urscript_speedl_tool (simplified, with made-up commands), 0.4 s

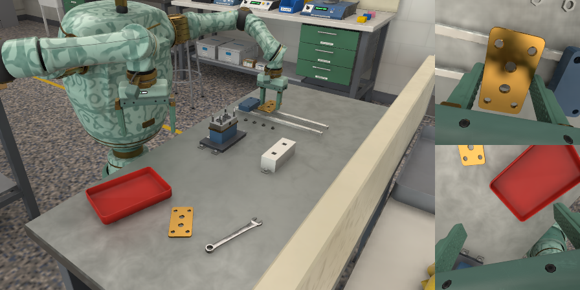R -173 415 772, 0 100 -1, -99 0 -16, 110. L 210 578 1280, -1 100 0, -80 -1 60, 58. Base. Camera 629, 0 51 86, 100 0 0

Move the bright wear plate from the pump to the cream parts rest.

right: speedl(in_tool([0.000, 0.000, 0.000, 0.00, 0.00, 0.00]), a=5)
right: rq_move(0)
left: speedl(in_tool([-0.002, -0.001, 0.027, 0.00, 0.00, 0.00]), a=5)
left: rq_move(144)
set_base([0.000, 0.000, 0.000])
